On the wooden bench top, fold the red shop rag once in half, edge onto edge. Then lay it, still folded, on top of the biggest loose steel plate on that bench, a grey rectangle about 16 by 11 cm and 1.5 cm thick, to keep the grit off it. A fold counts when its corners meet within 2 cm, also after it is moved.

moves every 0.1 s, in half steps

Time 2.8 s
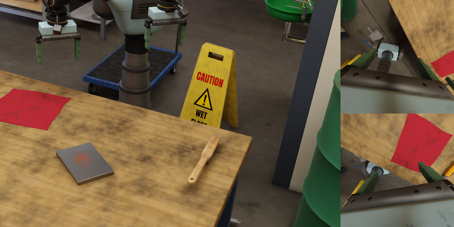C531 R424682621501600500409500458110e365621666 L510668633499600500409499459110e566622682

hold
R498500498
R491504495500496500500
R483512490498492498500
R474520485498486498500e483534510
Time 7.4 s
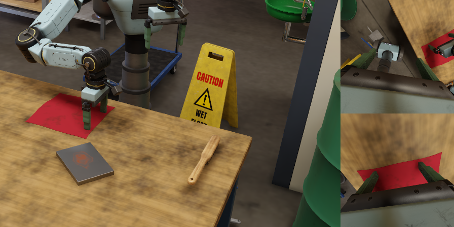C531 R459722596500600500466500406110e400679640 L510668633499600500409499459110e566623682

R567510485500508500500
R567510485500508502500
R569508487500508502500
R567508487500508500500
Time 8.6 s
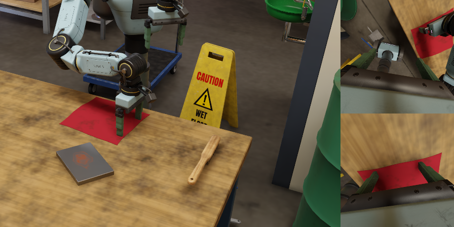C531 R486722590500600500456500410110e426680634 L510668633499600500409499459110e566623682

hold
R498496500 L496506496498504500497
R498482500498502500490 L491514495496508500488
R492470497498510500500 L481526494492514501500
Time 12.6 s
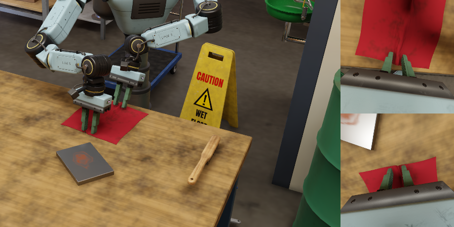C531 R455722579493598484410501544024e407683639 L475722620481590461410500544024e549654676

R498512500502500500490e498496498 L500512500502500500490
R498512500502500500490 L500512500502500498490
R498514500500500502492 L502514500502500498493
R498512500500500502493 L502512500502500500495
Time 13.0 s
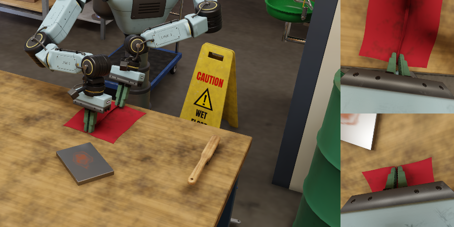C531 R455722579493598484410501544006e406682639 L475722620481590461410500544007e549654676

R500510500502500502495 L502510500
R498504500 L502504500
R498494500 L502494500
R500480500500500500500 L500478498e500480498
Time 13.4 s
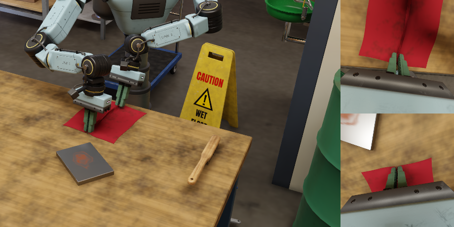C531 R454721579492599485410500544005e406682639 L475721620481591462410500544007e550654676

R502466500 L500466498
R500474502 L498476500
L500492500
R500500500
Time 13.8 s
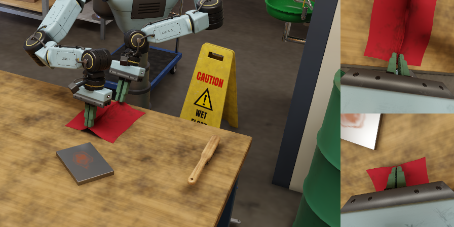C531 R455717579492598484410500544002e406680638 L475717620481591462410500544007e550651676

L500500500
hold
hold
R494488503500500502500 L494488503502500504500
R488472505502500504500 L489470507505500510500
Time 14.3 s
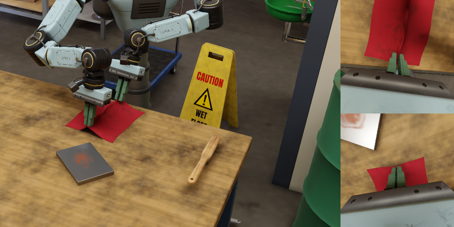C531 R454715580491598485410499544002e406680638 L474715621479591463410498544007e550650676

R481446508505500508500e486458485 L479446512508500517500
R473426513505500512500e478432478 L469426515510498523500
R462416518507500513500e470420481 L462416518513500527500
R460422520507500513500e471426489 L458420520515500527500
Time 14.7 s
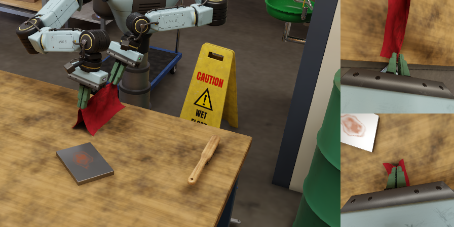C531 R447700583483598489410490543002e401668635 L468700624464588470412479543007e553647676

R471446513507502513500e489450491 L471444513513500525500
R492476505505502512500e507474491 L490476503510500521500
R519516492e523488488 L519518490
R540546480502500502500e533494487 L540546480
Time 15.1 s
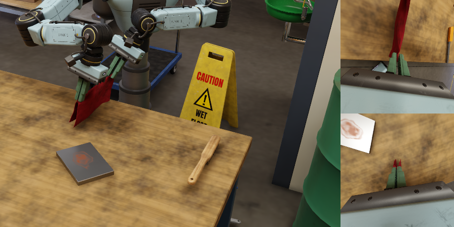C531 R448698583477597492412483544002e402660633 L468698624454585475415466541007e556649676

R548562475e545500483 L550562475500500502500
R552562475e549510487 L551562473
R554560474498498500500e555516488 L553560472
R554556474 L553554472
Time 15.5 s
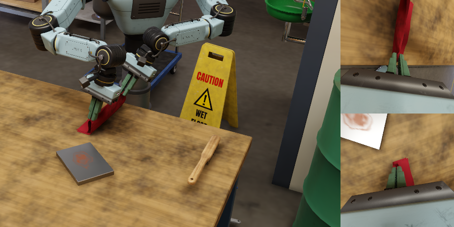C531 R459711577477597492412482543002e413662630 L479711618453585476416465541007e562657679

R557548472 L557548470
R559540472 L559540470
R552530475 L552532475
R542524480 L542524480
